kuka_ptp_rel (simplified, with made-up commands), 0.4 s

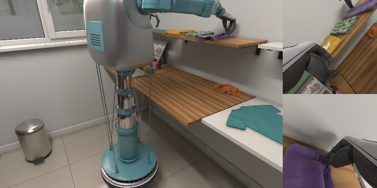R joints 84 24 -75 52 34 -75 68, 695 -311 1199, 14 -11 -98, 78 -60 18, 0, tips 12 43 124, 21 43 123, 3 51 125. L joints 81 63 -73 129 59 -64 46, 449 189 1233, 16 -7 -98, -90 41 -18, 29, tips 15 -25 124, 21 -69 125, 4 -69 125. Torso joints 482. Base. Camera -614 -935 1328, 57 71 -41, 77 -64 -2

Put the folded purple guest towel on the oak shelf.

R: PTP_REL {A1 0.07, A2 1.27, A3 0.01, A4 1.84, A5 -0.44, A6 1.26, A7 -0.95}
R: GRIP(0.1)
L: GRIP(29.1)
